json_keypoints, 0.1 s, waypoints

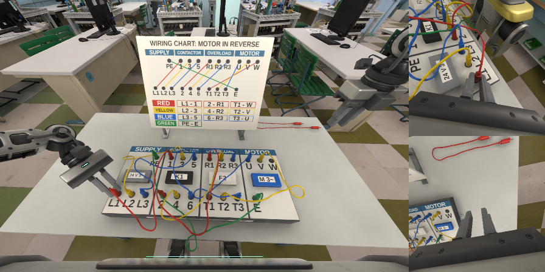R 412 -400 215, 0 0 -100, 0 -100 0, 21. L 258 278 72, -47 -60 -65, -78 62 -1, 12. Base. Head 0 50. Camera 117 0 500, 64 0 -77, 0 -100 0
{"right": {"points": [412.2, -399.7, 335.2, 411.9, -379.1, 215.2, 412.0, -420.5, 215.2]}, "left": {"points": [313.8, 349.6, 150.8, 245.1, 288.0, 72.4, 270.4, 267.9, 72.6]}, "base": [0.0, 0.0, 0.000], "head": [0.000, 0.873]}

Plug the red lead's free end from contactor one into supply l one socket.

{"right": {"points": [412.9, -399.8, 334.5, 412.6, -379.2, 214.5, 412.7, -420.6, 214.6]}, "left": {"points": [313.9, 349.7, 150.8, 241.6, 291.0, 72.3, 274.0, 265.3, 72.6]}, "base": [-0.6, -0.1, 0.000], "head": [-0.003, 0.872]}
